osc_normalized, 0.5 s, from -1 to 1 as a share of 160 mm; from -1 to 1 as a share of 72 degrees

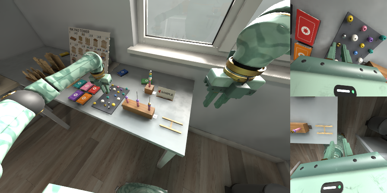R 439 -188 212, 0 1 -100, 0 -100 -1, 26. L 613 326 32, 1 -1 -100, 0 -100 1, 18. Base. Camera 205 11 475, 66 9 -74, 14 -99 0

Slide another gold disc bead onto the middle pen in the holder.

[0.000, 0.000, 0.000, 0.000, 0.000, 0.000, 0.52, 0.001, -0.001, -0.052, 0.000, 0.000, 0.000, 0.67, 0.000, 0.000, 0.000]
